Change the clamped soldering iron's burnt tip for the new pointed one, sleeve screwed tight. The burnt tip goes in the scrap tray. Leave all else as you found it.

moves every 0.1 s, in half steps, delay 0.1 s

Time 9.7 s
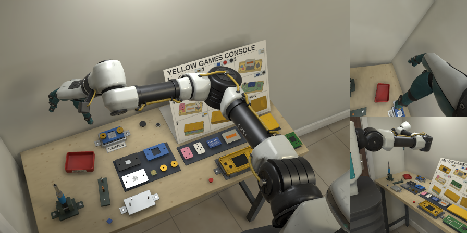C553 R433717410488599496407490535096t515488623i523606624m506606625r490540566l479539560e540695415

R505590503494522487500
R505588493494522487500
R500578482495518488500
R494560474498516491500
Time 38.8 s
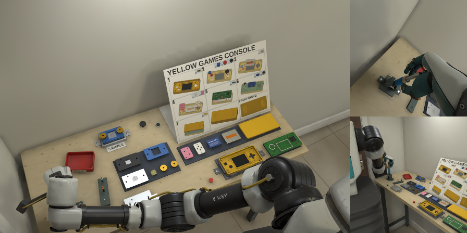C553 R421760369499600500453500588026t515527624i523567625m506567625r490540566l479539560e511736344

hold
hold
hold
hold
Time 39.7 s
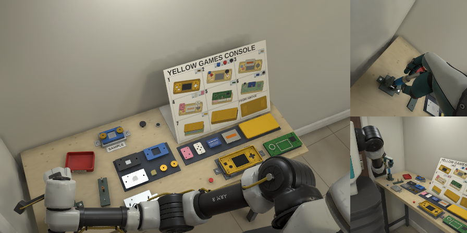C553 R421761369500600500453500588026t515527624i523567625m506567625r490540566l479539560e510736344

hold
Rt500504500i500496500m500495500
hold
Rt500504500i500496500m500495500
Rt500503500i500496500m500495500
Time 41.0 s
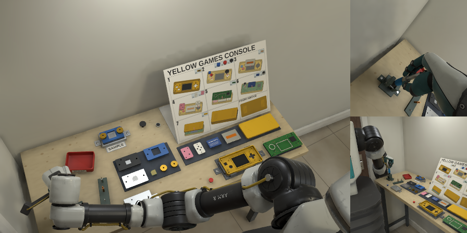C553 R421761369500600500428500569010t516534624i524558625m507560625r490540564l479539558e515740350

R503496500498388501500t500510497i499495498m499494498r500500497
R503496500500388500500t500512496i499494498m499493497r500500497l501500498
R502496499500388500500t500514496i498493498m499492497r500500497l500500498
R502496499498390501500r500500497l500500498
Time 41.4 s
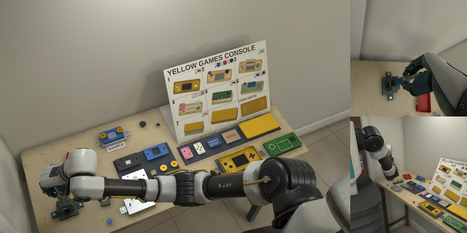C553 R422761369501600501400501499009t516535624i524558625m506559625r491540561l479540556e521739368

R503496500497392500500l500500498
R501496502497396500500t500514495r500501497l500501498
R500496500498398501500
R500496500498410501500
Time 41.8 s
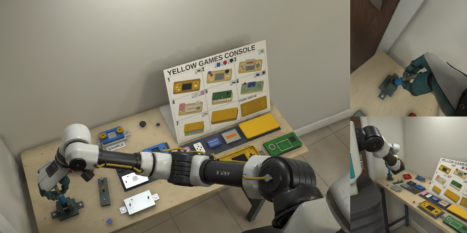C553 R422761369500600501427501432009t516534624i523558625m505558625r491541558l479540553e514728375

R500496500498424501500r499501499l500501498
R500496500500434500500
R502496499500448500500
R502496499499470498500t498513495m500494497r500501499
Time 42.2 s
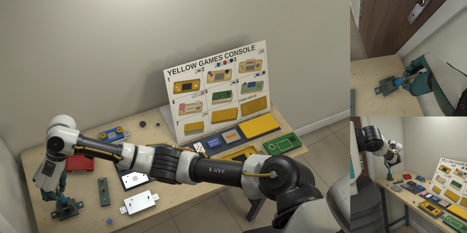C553 R422760369499600500466500406009t516535624i523558625m505558625r490541557l478541551e502716370

hold
hold
hold
R503496497500500500500
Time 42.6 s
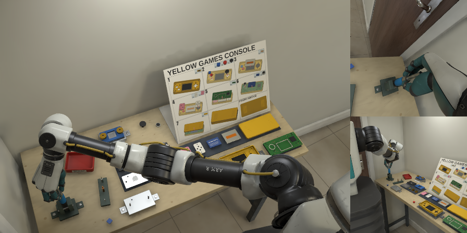C553 R422761370500600499471499404009t516535624i523558625m505558625r490542556l478541551e501714369

hold
hold
hold
R502496499502506499500t499509497i500496498m500496498r500501500
R500496497502514499500t500502500i500499500m500499500r500501500
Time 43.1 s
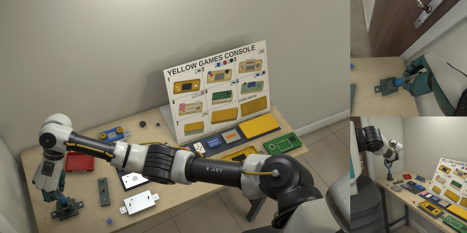C553 R422761369500600499471499404009t516534624i523558625m505558625r490542556l478541551e501714369

R500496500502536499500t500499500i500502500m500502500r500499500
R502496499502556499500t500497500i499504500m500504500r500499500
R503496497500570500500t499494500i500508500m500508500r500499501l500500501
R503496497500582500500t499492500i500508500m500507500r500499504l500499503
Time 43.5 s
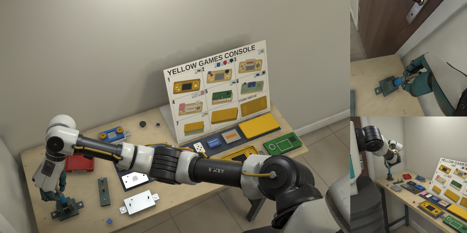C553 R421760370501600500446501416015t516531624i523561625m505561625r490542556l478541551e510724374

R505498496500594500500t499496500
R505496496500600500500i500502500m501502500r500499507l501498505
R503496495501604502500l500499503
R502496496501608502500i500499500r500500504l500500503
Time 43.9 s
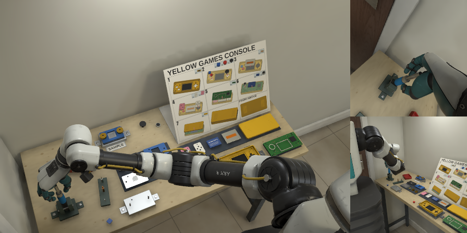C553 R422760369501600500406501466027t515526624i524568625m506567625r490540563l479539556e520736373

R502498496500610500500r500500502l500500502
R500498497500610500500
R500498497502612499500l500500502
R502498496502612499500
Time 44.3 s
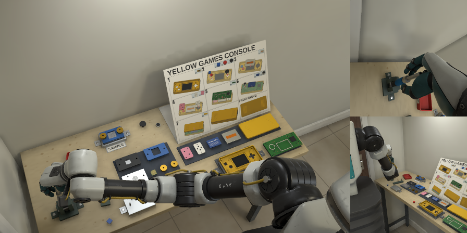C553 R421760369500600499408500540026t515526624i524567625m506567625r490540565l478539558e518741356

R502496496502612499500l501500501
R503496497503584497500
R503496497503544497500
hold
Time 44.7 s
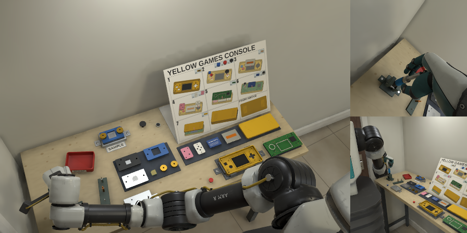C553 R421760369499600500452500588026t515526624i524567625m506567625r490540566l479539559e511736344

hold
hold
hold
Ri500499500m500499500
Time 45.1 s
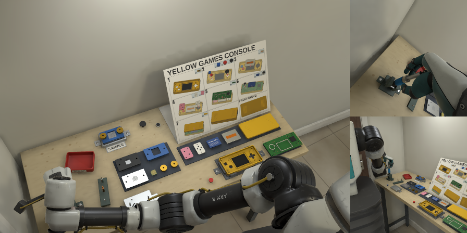C553 R421761369500600500454500589026t515526624i524567625m506567625r490540566l479539559e510736344

Rt500504500i500495500m500496500
hold
Ri500495500m500495500
Rt500503500i500495500m500495500
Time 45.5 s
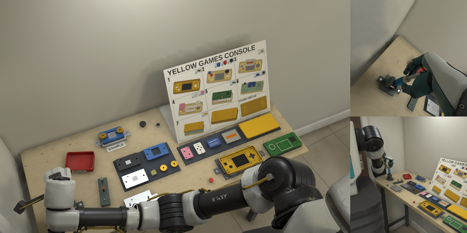C553 R421761369500600500454500589019t515530624i524563625m506564625r490540566l479539559e510736344

Rt500503500i500495500m500495500
Rt500503500i500494500m500501500
Rt500503501i500499500
Rt500504500
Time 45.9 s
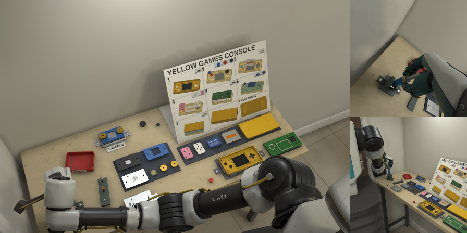C553 R421760369500600500454500589013t515532624i524558626m507562626r490540566l479539559e510736344

R503496497500472500500t500503499i499496498m500496499
R503496500500430500500t501507497i499491497m500493498r500500498l500500498
R503496500500400500500t501510496i498489497m499491497r500500497
R503496500498390501500t501513495l500500497
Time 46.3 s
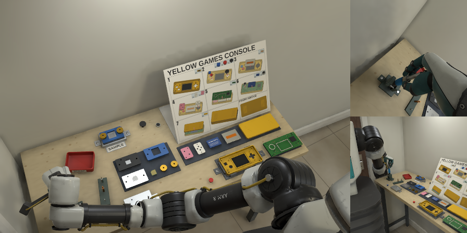C553 R421761369501600500429500571010t516534624i524557625m507560625r490540564l479539558e516740351

R504496499498386501500t501514495r500500497
R504494499500386500500m500495498r500500497l501501498
R503494500500388500500t500513496l501501498
R501494502498390501500t499513496r500500497l500501498
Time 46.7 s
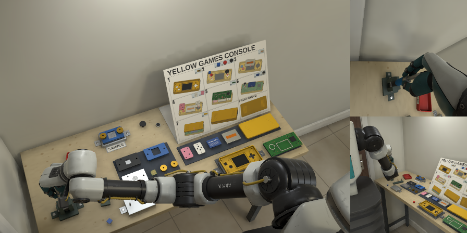C553 R422761369501600501400501501008t517535623i524556626m506559625r491540561l479540555e520738369

R501494502498394501500
R501494502498398501500r499501497l500500498
R500494503498404501500
R498496501498418501500t498513496l500501498
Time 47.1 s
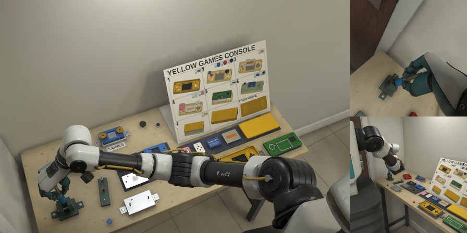C553 R422761369501600501425501434008t517534624i524555626m506559625r490541558l479541553e513727375

R498496501498428501500
R498496501498434501500r500501499
R497494500500454500500
R499494498500478500500
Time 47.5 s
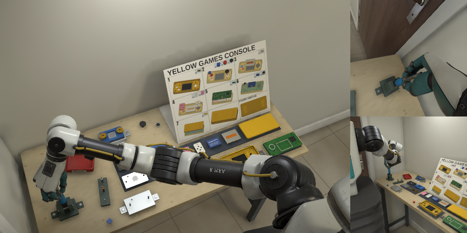C553 R422761369500600500465500406008t517535624i524556626m506559625r490541557l478542552e501715369

Rt496513495r500502499l500500499
hold
hold
R503496497500500500500
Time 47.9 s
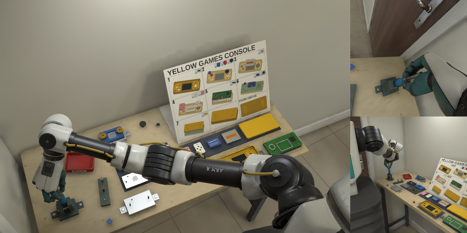C553 R422761369500600500471500404008t517535624i524556626m506559625r490543556l478542551e501714369

hold
hold
hold
R499496498t498510497i499495498m500496498
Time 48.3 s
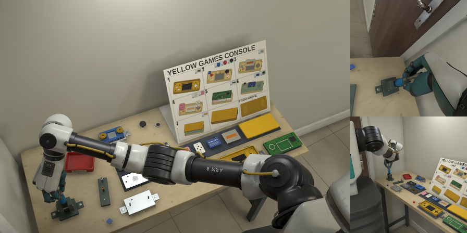C553 R422761369500600499471500404008t516535624i524555625m506559625r490543556l478542551e501715369

R496496498501504502500t499503499i500498499m500499499
R496494498501510502500t500499500i500501500m500501500
R497496500501520502500t500497500i500503500m500503500
R500496500500542500500t499496500i500505500m500505500
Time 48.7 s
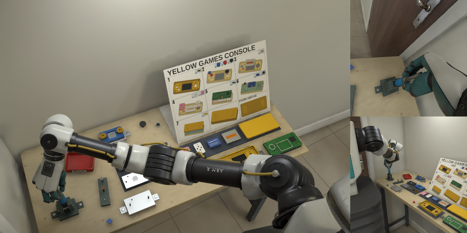C553 R421761369500600500465500406013t517532624i525558626m506561625r490543556l478542551e502717370

R502496499500562500500t498492500i500511499m500506500r500498504l501499504
R506496498500574500500i500512499l500499503
R505494496500584500500t499498501i499506500r500498507l501498506
R505496496500594500500t500501500r500500504l500499503
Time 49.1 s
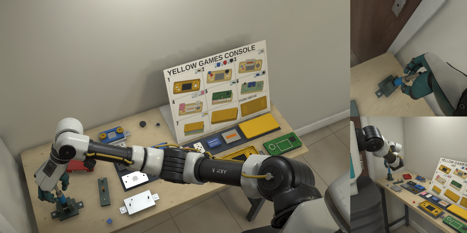C553 R421760370500600500425501434028t515525624i524569625m506567625r490541560l478540555e515729376

R503496495500600500500i499498500r500500504l500500503
R502498496500606500500l500500502
R500498497500608500500i500499500r500500502
R502498496500610500500r500500502
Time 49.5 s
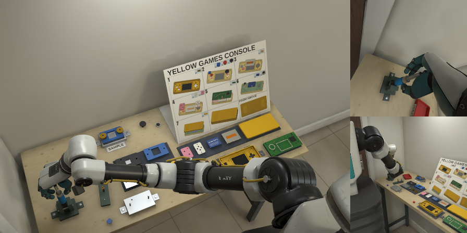C553 R421760369500600499400500501026t515527624i523567625m506567625r490541564l478540558e521739368

R502496496503608500500l501500501
R502496496502610499500r500499501
R502498496502610499500
R503498497502606499500
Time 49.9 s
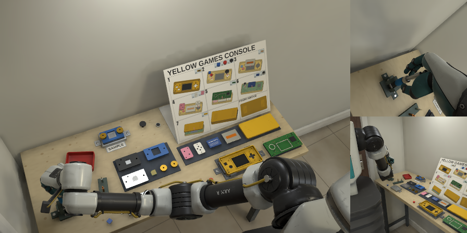C553 R421760369499600499428500570025t515527624i524567625m506567625r490540566l479539559e515740350

R503496497503570497500
R503496497503532497500
hold
hold
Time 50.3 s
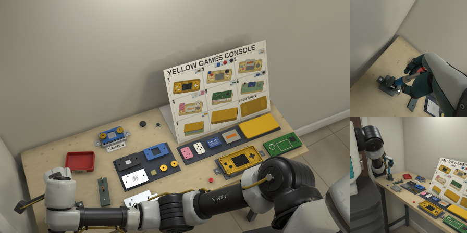C553 R421760369500600500453500589025t515527624i524567625m506567625r490540566l479539559e511736344

R502496499
hold
Rt500504500i500495500m500496500
hold
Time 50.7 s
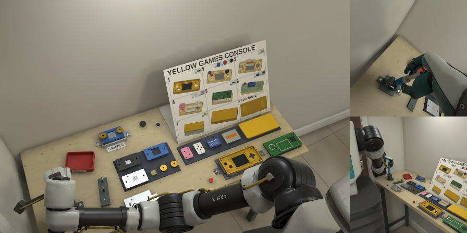C553 R421760369500600500453500588024t515527624i524566625m506566625r490540566l479539559e510736344

Ri500495500m500496500
Rt500503500i500495500m500496500
Rt500503500i500495500m500496500
Rt500503500i500495500m500496500
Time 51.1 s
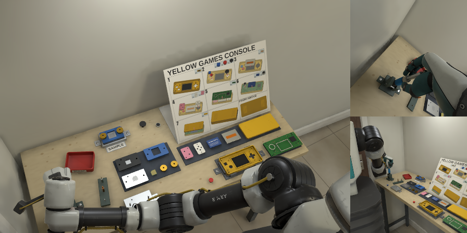C553 R421760369500600500453500588014t515532624i524560626m506561625r490540566l479539559e510736344

R503496497t500503500i500500499m500501500
Rt500502499i500498499m500499499
Rt500507498i499495498m500496498r500500498l500500499
Rt501512496i498491498m500492497r500500497l500500497
R502496499498480501500t501513496i498491497r500500497
R503496500498440501500t501513496m500492497r500500497l501500498
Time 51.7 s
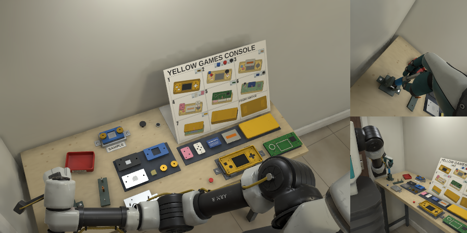C553 R421761369500600500452500588010t516534624i524558625m506560625r490540564l479540557e511736344

R504496499500406500500r500500497l501501498
R506496501500390500500r500500497l501501498
R503496500500386500500r500500497l500500498
R503496500500386500500r500500497l500500498
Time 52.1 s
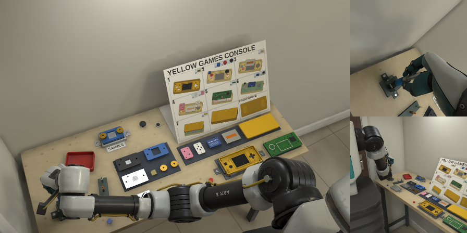C553 R421761369501600500409501542009t517534624i524557625m507559625r490540560l479540554e519741359

R503496500498388501500
R503496500498390501500t499513495i499494498r500501498l500501498
R501496502498394501500
R501494502498396501500
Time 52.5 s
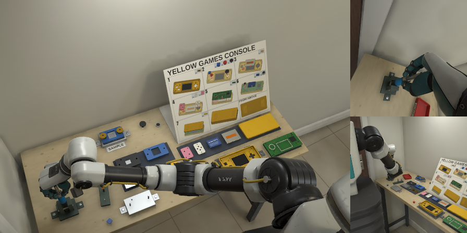C553 R422761369501600501406501467009t517534624i524557625m507559625r491541558l479541552e519733374

R501494502498402501500t498513496m499494498r499501499l500501499
R498496501498414501500
R498494501498426501500
R498494501500434500500r500502499
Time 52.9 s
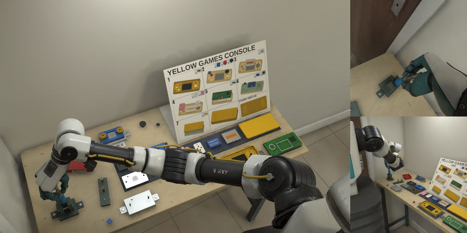C553 R422761369500600500444500417009t517534624i524557625m506558625r490541556l478542551e508722373

R500496500500448500500
R499496498500472500500
hold
Rt496513495m500494497
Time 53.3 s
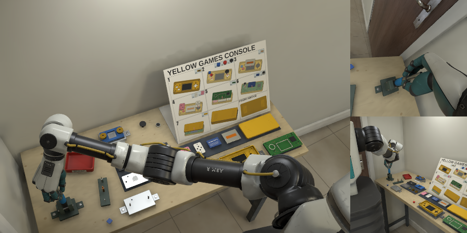C553 R422761369500600500471500404008t518535624i524557625m506559625r490543556l478542551e500714369

hold
R502496499500500500500
hold
Rt495512496
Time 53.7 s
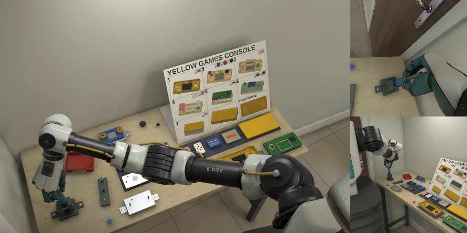C553 R422760369500600500471500404008t517535623i524557625m506559625r490543556l478542551e500714369

hold
Rt496511497i499496499m500495498
Rt499505498i500498499m500498499
R499496498500504500500t501500500i500501500m500501500
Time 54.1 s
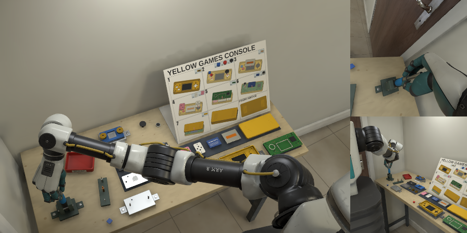C553 R422760369500600500471500404009t516534624i524557625m506559625r490543556l478542551e500714369

R497496500500510500500t501497500i500503500m500503500
R499494498500518500500t500496500i500505500m500505500
R502496499501536502500t498493500i500509500m500506500r500498504l500499503
R504496499500558500500t497493500i499508500r500499504
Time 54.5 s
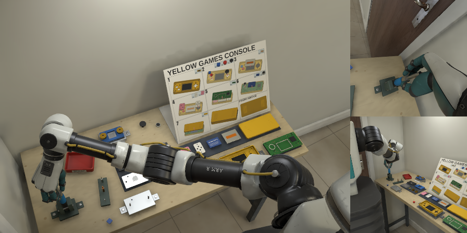C553 R421760369500600500463500407017t518530624i524561625m506563625r490543556l478542551e504718371

R506496498500572500500t498497500i499505500r500498507l501498506
R506494498500584500500m500501500l500499503
R505496496500592500500r500500503l500500503
R502496496500600500500r500500502l500500502
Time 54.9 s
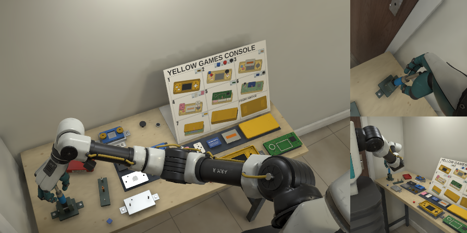C553 R422760370500600500421501438026t515526624i524568625m506567625r490541563l478540556e517731376

R501498494500604500500r500500502
R502498496500608500500
R502498496501610502500r500500502l500500501
R503496497503610500500
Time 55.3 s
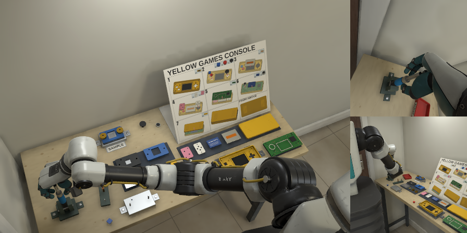C553 R421760369500600499400500506026t515526624i523568625m506567625r490541565l478540558e521740365

R502496496502610499500l500499501
R500496497502610499500
R500498497502608499500
R502496496502580499500l501500500
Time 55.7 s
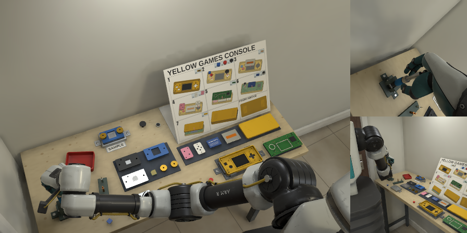C553 R421760369499600499432500573026t515526624i523568625m506567625r490541566l478539559e513738347

hold
R504496499502510499500
hold
hold
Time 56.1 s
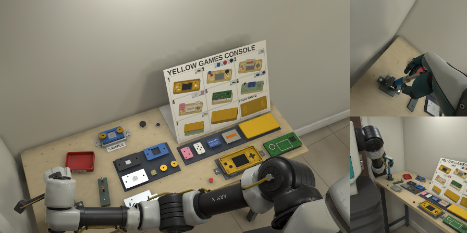C553 R421760369499600500453500588026t515526624i523568625m506567625r490541566l479539559e511736344

hold
Rt500501500i500499500m500499500
Rt500504500i500496500m500496500
hold
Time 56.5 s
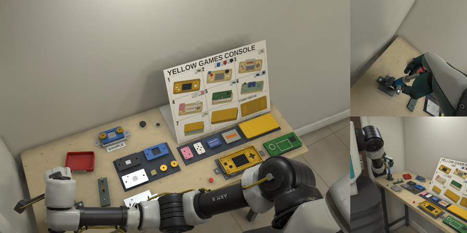C553 R421760369500600500453500588025t515527624i523567625m506566625r490541566l479539559e510736344

Ri500496500m500496500
Rt499503500i500496500m500496500
Ri500496500m500496500
Rt500503500i500496500m500496500
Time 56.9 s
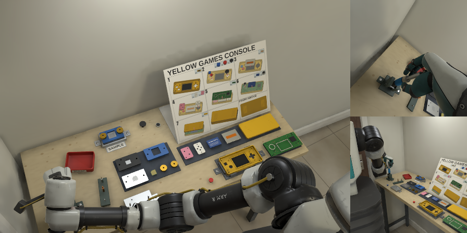C553 R421760369500600500453500588016t515531624i524562625m506561625r490541566l479539559e511736344

Rt500503500i500496500m500501500
Rt500499500i500498500
R503498497500470500500t501504499m500497499r500500499
R503498497500426500500t501509497i499496498m500494498r500500497l500500498
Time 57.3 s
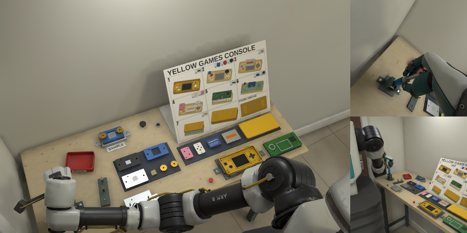C553 R421760369500600500447500585013t515532624i524559626m506561625r490541566l479539559e511737345

R503498500500398500500t501506499i499497499m500496499
R503496500500388500500t500505499r500500497l501500497
R503496500500386500500t499507498i499497499m500497499r500500497
R502496499498386501500t498509497i499496498r500500497l501501498
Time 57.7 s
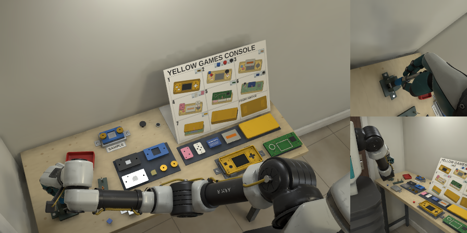C553 R422760369501600501404500527010t517534624i523559625m506558625r490541562l479539556e520740361

R502496499498388501500t498510497i499495498m500496498r500500497l500500498
R502496499498392501500t498511496m500495498r500500497l500500498
R500496500497396500500t499512496i499495498l500500498
R500496500497400500500r500501497l500501498
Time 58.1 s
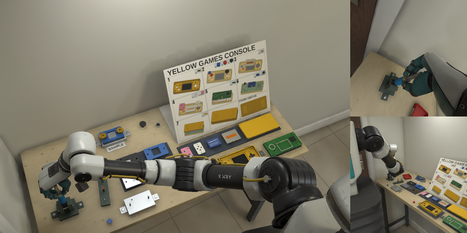C553 R422761369501600501412501453009t516534623i523558625m506558624r490540559l479540554e518733375

R500494500498406501500t498512496l500501498
R499494498498418501500
R499496498500430500500r499501499l500501499
R499496498500436500500
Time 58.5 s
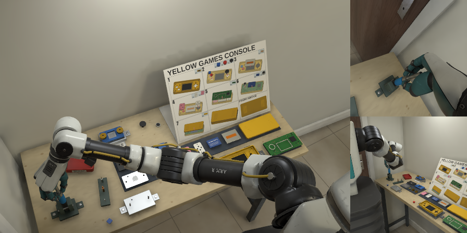C553 R421760369500600501452500412009t517534623i523559624m506558624r490541557l479541552e507721372

R500494497500456500500
R500494497499478498500t497512496r500501499
hold
R500494497500500500500
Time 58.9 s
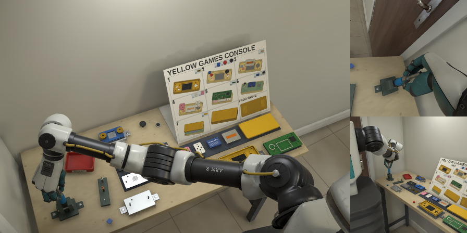C553 R421760370500600500471500404009t517534623i523559624m506558624r490542556l478541551e500713369

hold
hold
R503496497500500500500
Rt496512496i500495499
